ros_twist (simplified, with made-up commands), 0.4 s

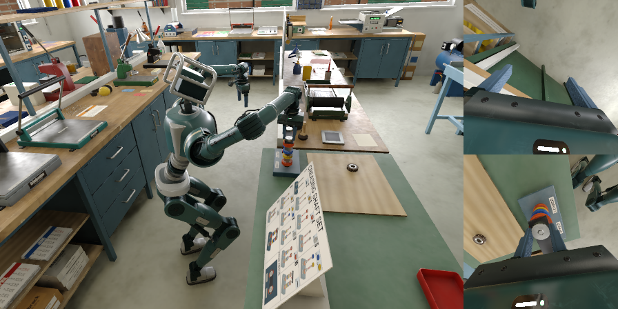R 438 -274 188, 0 0 -100, -82 58 0, 32. L 412 284 161, 0 0 -100, 0 100 0, 110. Base. Camera -134 -1245 807, 24 81 -54, 95 -31 -4

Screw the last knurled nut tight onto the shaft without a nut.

right_twist: {linear: {x: -0.001, y: 0.000, z: -0.001}, angular: {x: 0.01, y: -0.02, z: -0.04}}
right_gripper: {position: 0.049}
left_twist: {linear: {x: 0.000, y: 0.000, z: 0.000}, angular: {x: 0.00, y: 0.00, z: 0.00}}
left_gripper: {position: 0.110}
cmd_vel: {linear: {x: 0.000, y: 0.000}, angular: {z: 0.000}}
